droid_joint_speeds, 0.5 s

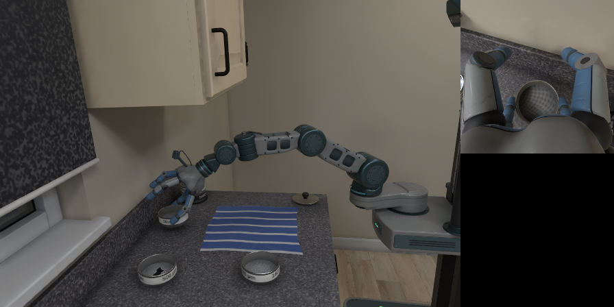R joints -20 -4 51 48 3 25 135, 893 335 109, 78 29 -56, -12 -80 -58, 135, tips 0 -73 160, 70 0 161, 0 81 159, -81 0 159. Torso joints 532. Base. Camera 416 1273 572, 23 -93 -29, -97 -23 -6

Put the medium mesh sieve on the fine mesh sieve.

[0.07, 0.01, -0.70, 0.78, 0.21, -0.07, 0.04, 0.25, 0.000, 0.000, 0.000, 0.000, 0.000, 0.000, 0.000, 0.000, 0.000, 0.000, 0.000, 0.000, 0.000, 0.000, 0.000, 0.000]
